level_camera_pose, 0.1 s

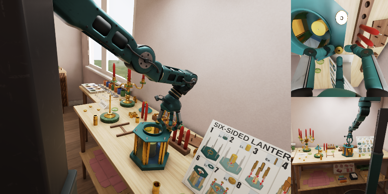R 152 361 650, 9 100 2, 97 -9 21, 31, tips 0 -24 152, 20 12 152, -20 12 152. Base. Camera 544, 3 33 95, 100 -9 0
R538590413509600502597491521031t500500500i500500500m500500500 B500500500

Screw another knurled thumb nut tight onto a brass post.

R538590413507600506576491565032i499500500m500499500
